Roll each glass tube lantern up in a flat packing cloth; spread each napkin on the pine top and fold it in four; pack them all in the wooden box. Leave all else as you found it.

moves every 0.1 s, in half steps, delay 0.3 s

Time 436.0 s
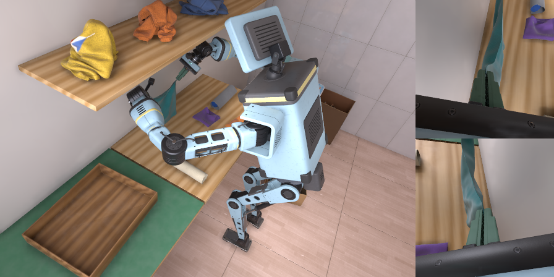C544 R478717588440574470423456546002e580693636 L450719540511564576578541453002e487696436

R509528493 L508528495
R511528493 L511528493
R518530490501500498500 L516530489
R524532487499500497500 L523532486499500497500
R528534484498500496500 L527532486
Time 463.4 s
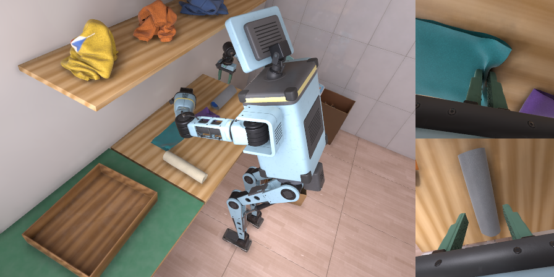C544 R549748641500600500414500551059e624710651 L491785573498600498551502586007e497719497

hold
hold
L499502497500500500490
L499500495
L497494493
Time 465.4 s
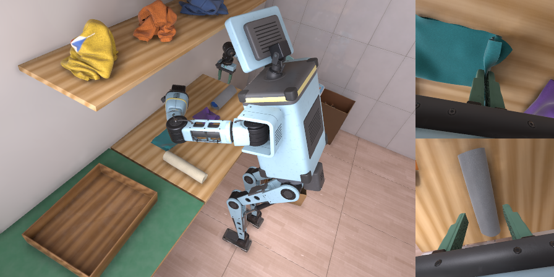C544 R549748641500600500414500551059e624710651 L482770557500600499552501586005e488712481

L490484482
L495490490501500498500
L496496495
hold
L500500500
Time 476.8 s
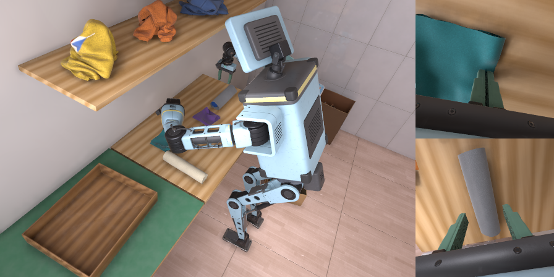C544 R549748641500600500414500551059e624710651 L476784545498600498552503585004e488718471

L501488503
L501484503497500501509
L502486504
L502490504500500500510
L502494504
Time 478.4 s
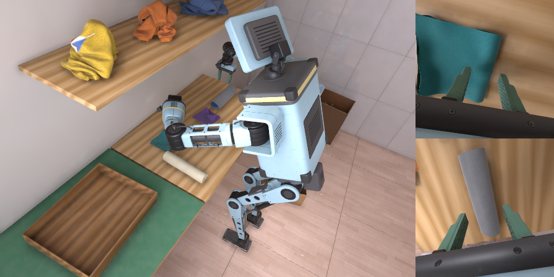C544 R549748641500600500414500551059e624710651 L477781546496600495552506585046e488716473

hold
hold
L500508500
L500514500
L503512499
hold
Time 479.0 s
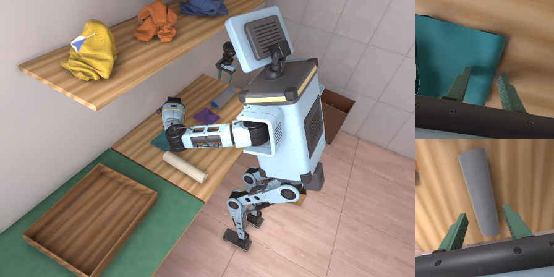C544 R549748641500600500414500551059e624710651 L476783546496600495552506585046e488717473

hold
L499506497498500499497
L498506496498500499493
L497506493
L496504491500500500495
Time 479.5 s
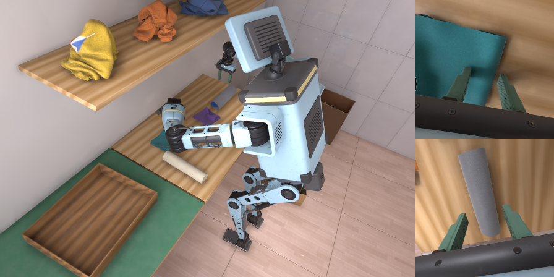C544 R549748641500600500414500551059e624710651 L476785546496600495552506585046e489718472

L495506490
L495504492497498501494
L495504492
L495504492497500501496
hold
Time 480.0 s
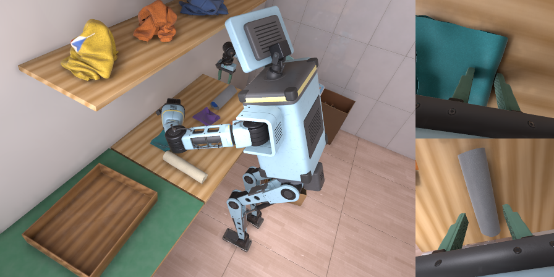C544 R549748641500600500414500551059e624710651 L476785545497600496553505585030e489718471

L495504492
hold
hold
hold
hold
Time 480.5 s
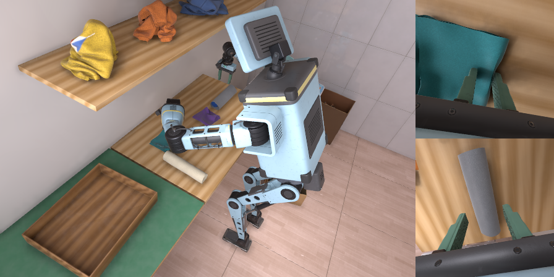C544 R549748641500600500414500551059e624710650 L475785544497600495553506585026e489718471

L497504493500500500494
L495504492500500500490
L497504493
L499506495498500499495
L497506493
L497506493500500500495e498494496
L497506493
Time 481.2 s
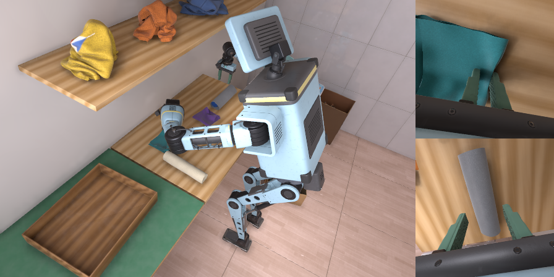C544 R549748641500600500414500551059e624710651 L474785543497600496553506585018e488718470

L497506493500498500495
L497506493498500499495
L497506493
hold
hold
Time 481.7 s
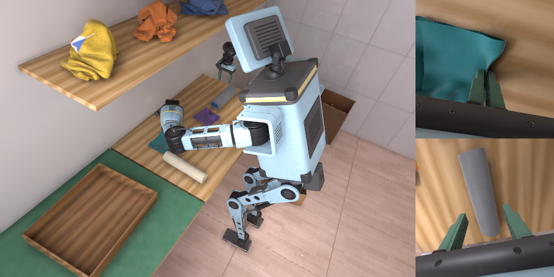C544 R549748641500600500414500551059e624710650 L474785542497600495552506585004e488717469

hold
L499502497
L499498497
L499490497
L498482496
L497472493
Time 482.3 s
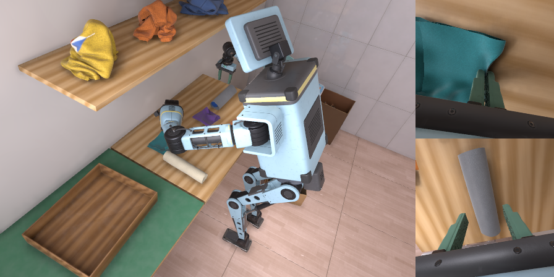C544 R549748641500600500414500551059e624710650 L473785541497600495553506585003e488717469

L495468492
L493464491500498500500
L493462489
L494460487
L493460489
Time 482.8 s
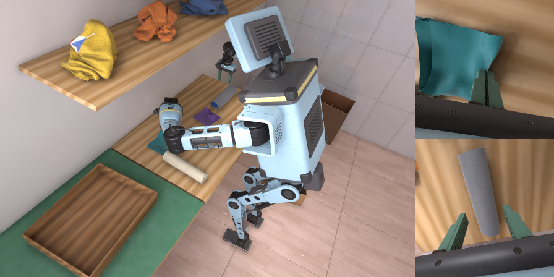C544 R549748641500600500414500551059e624710650 L473779540497600495552506585002e487714467

L493460489
L493460489
L494460487
L491460488e494474487
L492458486
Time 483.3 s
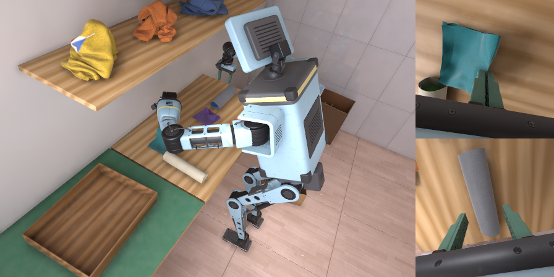C544 R549748641500600500414500551059e624710650 L471769537497600495552506585002e486710463

L493456484
L492454481497498501500
L491452480
L492450481497500501500
L491450480
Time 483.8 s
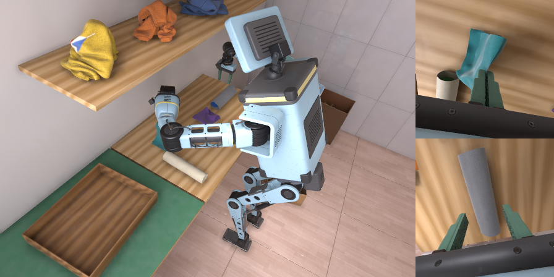C544 R549748641500600500414500551059e624710651 L469757533497600495552506585002e484704460

L492452479497500501500
L492456481
L497466486499500502500
L496480491
L498490496
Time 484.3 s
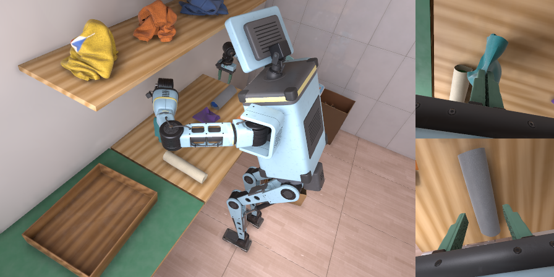C544 R549748641500600500414500551059e624710651 L466744527496600492551509585002e483698456

hold
hold
hold
hold
hold
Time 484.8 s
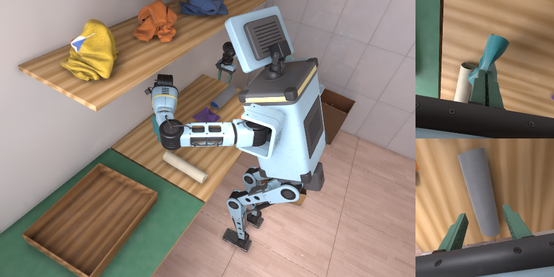C544 R549748641500600500414500551059e624710651 L466739525495600492551509585002e483696455

hold
hold
hold
hold
hold
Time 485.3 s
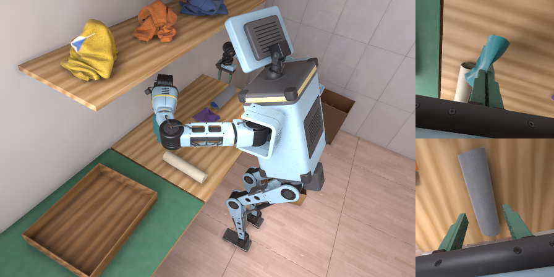C544 R549748641500600500414500551059e624710651 L466739525495600492551509585002e483696455

hold
hold
hold
hold
hold
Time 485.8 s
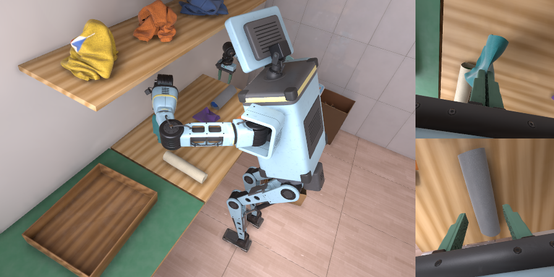C544 R549748641500600500414500551059e624710651 L466739525495600492551509585002e483696455

hold
hold
hold
hold
hold
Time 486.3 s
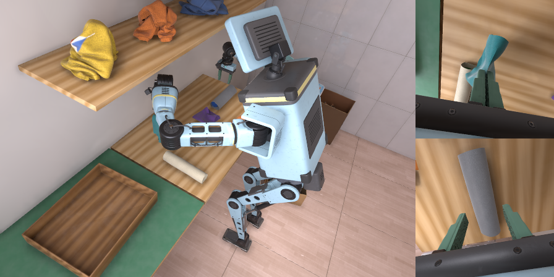C544 R549748641500600500414500551059e624710651 L466739525495600492551509585002e483696455

hold
hold
hold
hold
L498500492
